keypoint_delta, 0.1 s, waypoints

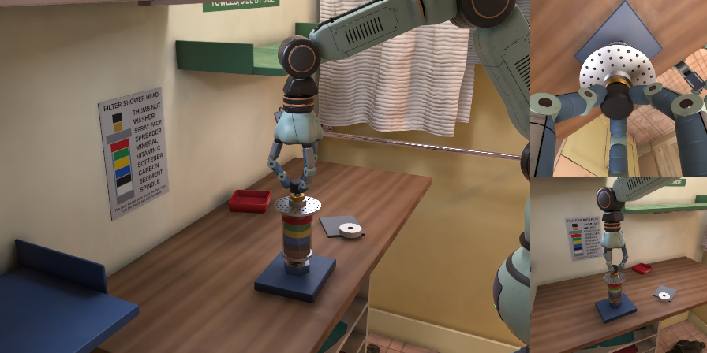R 63 376 1011, 0 100 0, 99 0 -13, 25, tips 0 -21 146, 17 10 145, -18 10 145. Base. Camera 599, 0 34 94, 100 1 0

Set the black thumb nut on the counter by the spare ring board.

R501487502514499499486499502t500515493i483488490m515488491 B500500500
